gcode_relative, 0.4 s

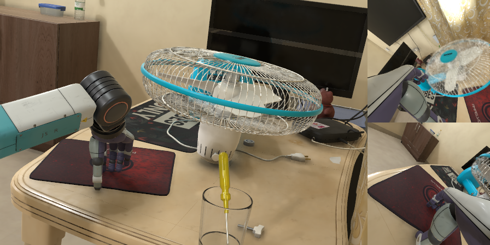R 497 -263 16, 2 3 -100, 43 90 3, 65, tips 15 7 122, 21 83 123, 4 89 123, -12 87 120, -28 87 105. L 604 -63 382, 0 0 -100, -100 0 0, 93, tips 15 10 122, 21 -103 119, 4 -105 123, -13 -106 119, -28 -102 98. Camera 267 -1095 402, 41 86 -29, 91 -40 12

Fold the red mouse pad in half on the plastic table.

T1 G91 G1 X0.9 Y1.7 Z-0.1 A0.1 B-0.1 C0.0 S40.2
T1 M100 (thumb) -0.1 9.5 -1.1
T1 M100 (index) -0.1 -6.8 -0.2
T1 M100 (middle) 0.0 -6.2 0.0
T1 M100 (ring) 0.0 -6.8 0.0
T1 M100 (little) -0.1 -6.3 1.4
